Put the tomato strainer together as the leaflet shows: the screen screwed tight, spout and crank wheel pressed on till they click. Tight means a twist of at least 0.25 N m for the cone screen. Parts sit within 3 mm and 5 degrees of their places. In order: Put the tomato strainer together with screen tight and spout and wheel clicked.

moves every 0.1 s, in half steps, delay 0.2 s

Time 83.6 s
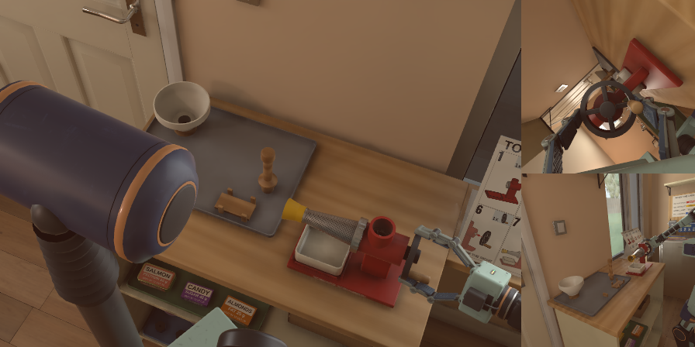C555 R578802406420514559481587455107e585742311

R511500495
hold
hold
R501500498500500500500
hold
hold
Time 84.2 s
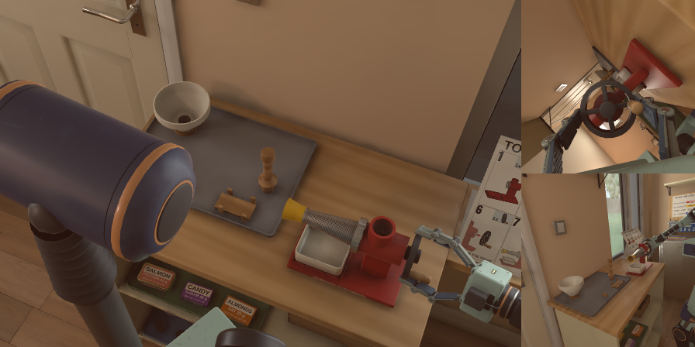C555 R578802406420513558481587454107e585742313

hold
R500500500
hold
hold
hold
R500500500500500500521
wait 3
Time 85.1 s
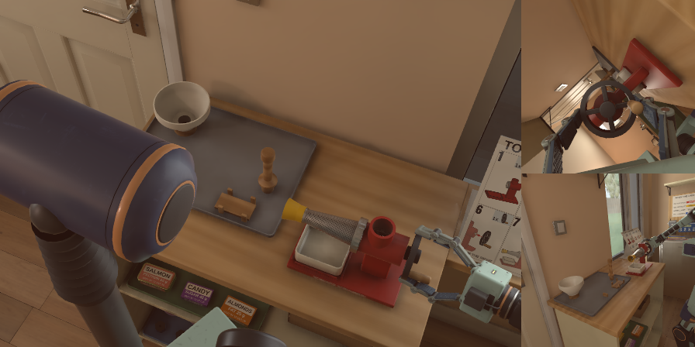C555 R578802406420513558481587455112e585742312

hold
hold
R505500496
R531496480499498497500
R553486466500498493500
R557462464500494483500
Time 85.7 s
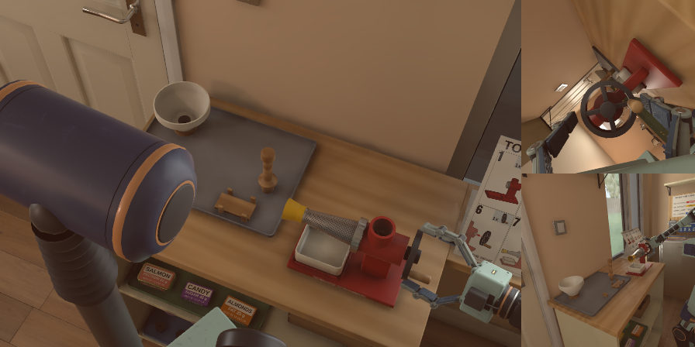C555 R578802405420513558481587455128e585742312

R544438472501490474500
R511418498503488468500
R479410520503486468500
R456414535503486468500e486392493
R447424546503488468500e481400496
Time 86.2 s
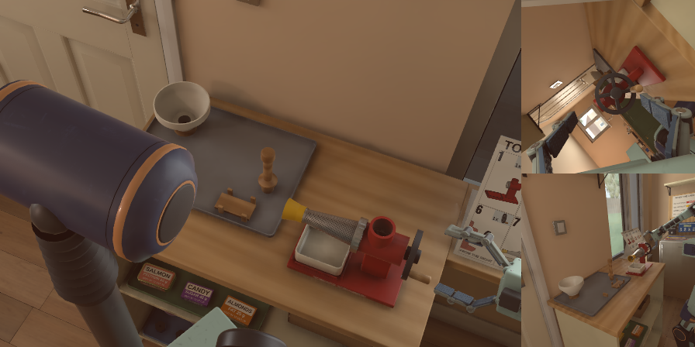C555 R588787400420530553504589455128e584723312

R438438554501488467500e477406506
R431450562503488468500
R426462565503488468500
R423470566503488468460
R422478568503488468460
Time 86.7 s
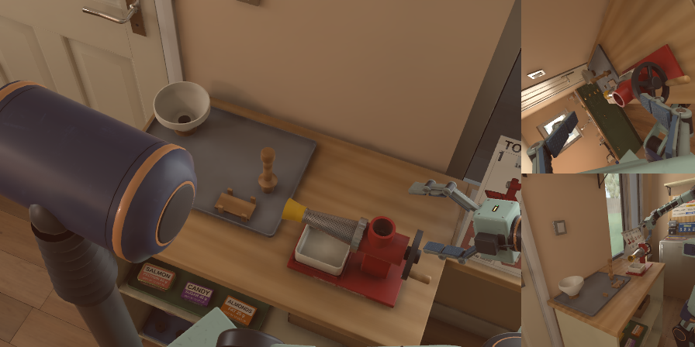C555 R572769414428553544536584459128e578698315

R421484569503488468460
R422486570503488468460
R422488570503488468460e461446556
R421492569503488468460
R421494569503490468460
